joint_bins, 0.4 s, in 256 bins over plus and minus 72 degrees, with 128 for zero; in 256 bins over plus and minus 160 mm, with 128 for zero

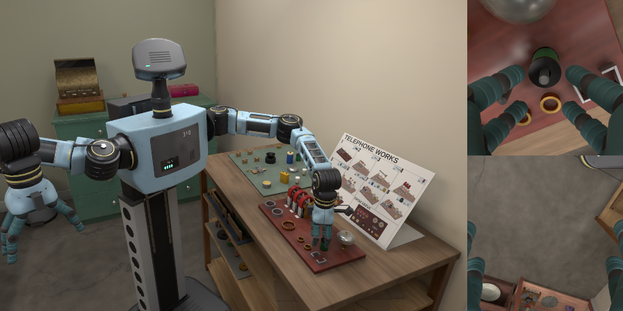R joints 60 125 -38 121 119 -104 -83, 250 -460 311, -1 1 -100, 0 100 1, 112, tips 19 -66 131, 19 66 131, -19 66 131, -19 -66 131. L joints 87 38 -99 78 -91 80 -16, 551 218 61, 0 2 -100, 56 -83 -2, 33, tips 19 24 131, 19 -24 131, -19 -24 131, -19 24 131. Torso joints 689. Base. Camera 905 -580 735, -62 67 -41, 74 67 -1

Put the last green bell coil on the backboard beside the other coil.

128 128 128 128 128 128 128 255 128 128 128 128 128 128 128 128 128 128 128 128 139 142 133 143 133 141 127 83 128 130 128 128 127 128 128 127 128 128 129 128 128 128 128 128
